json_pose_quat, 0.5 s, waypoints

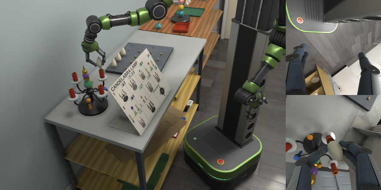R 696 -391 1029, -22 10 -97, -86 45 24, 26, tips 0 -21 145, 12 22 146, -12 21 146. L 20 222 737, -39 0 -92, -92 0 39, 126, tips 0 75 145, 12 -74 147, -12 -74 147. Base. Camera 1131 872 1810, -38 -68 -62, -84 53 -7
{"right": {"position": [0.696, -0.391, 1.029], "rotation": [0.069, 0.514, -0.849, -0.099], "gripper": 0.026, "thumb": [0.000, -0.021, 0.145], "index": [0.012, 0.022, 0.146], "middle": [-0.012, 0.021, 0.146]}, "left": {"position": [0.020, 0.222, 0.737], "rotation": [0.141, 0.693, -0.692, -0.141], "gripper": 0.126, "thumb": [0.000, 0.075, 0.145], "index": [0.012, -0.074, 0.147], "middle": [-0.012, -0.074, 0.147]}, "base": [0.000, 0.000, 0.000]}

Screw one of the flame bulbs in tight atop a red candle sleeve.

{"right": {"position": [0.697, -0.391, 1.019], "rotation": [0.069, 0.515, -0.848, -0.101], "gripper": 0.011, "thumb": [0.000, -0.009, 0.140], "index": [0.012, 0.010, 0.142], "middle": [-0.012, 0.010, 0.143]}}
